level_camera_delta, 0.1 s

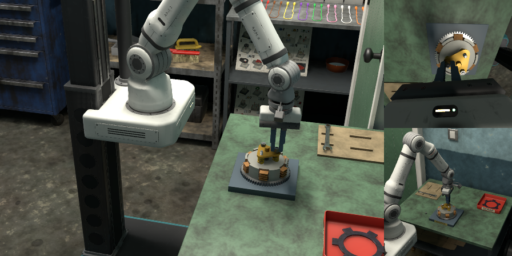R 248 778 1279, 0 100 0, -99 0 12, 12. Base. Camera 890, 0 49 87, 100 -1 0

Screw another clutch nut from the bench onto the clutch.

R499501500500560501488 B500500500
